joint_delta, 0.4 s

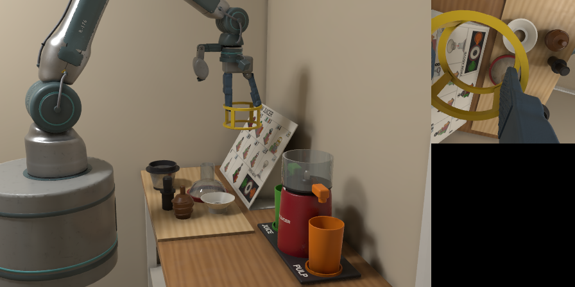R joints 5 19 104 0 57 -77, 538 -39 324, 0 0 -100, -95 31 0, 70. Torso joints 326. Camera -261 -1336 610, 48 84 -25, 87 -50 0

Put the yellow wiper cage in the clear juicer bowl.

R608531436494532395502
